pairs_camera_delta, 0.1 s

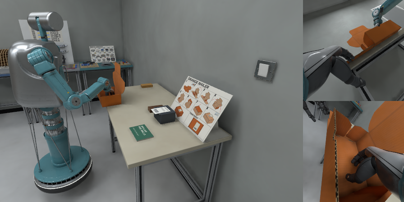R -349 -3 1438, 0 92 40, 25 -38 89, 40, tips 14 22 124, 20 77 125, 4 76 125. L -581 -42 1673, 87 47 11, -48 81 35, 78, tips 16 0 124, 21 -93 126, 4 -94 125. Base. Camera 1366, 1 -92 -40

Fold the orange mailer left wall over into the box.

R: position x=-4 y=+10 z=+1 rotation rx=-1.0 ry=-0.5 rz=+0.6 grip=+2 thumb thumb_x=+2 thumb_y=-3 thumb_z=+1 index index_x=+0 index_y=-1 index_z=+0 middle middle_x=+0 middle_y=+0 middle_z=+1 | L: position x=+7 y=+22 z=+8 rotation rx=+2.5 ry=+0.5 rz=-4.1 grip=+1 thumb thumb_x=+0 thumb_y=+0 thumb_z=+0 index index_x=+0 index_y=+0 index_z=+0 middle middle_x=+0 middle_y=+0 middle_z=+0 | base forward=+0 left=+0 turn_left=+0.0
